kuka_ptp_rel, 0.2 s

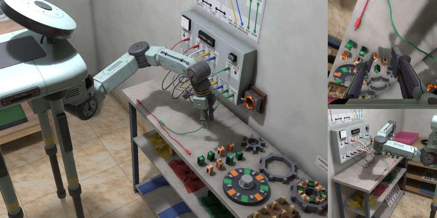R joints -21 100 74 105 -95 -96 -29, 662 -277 145, 16 -10 -98, 82 56 8, 40. Torso joints 610. Base. Camera -186 -1264 1223, 42 66 -62, 85 -53 1

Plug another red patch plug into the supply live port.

PTP_REL {A1 -1.99, A2 -2.88, A3 0.99, A4 6.07, A5 0.75, A6 3.19, A7 7.26}
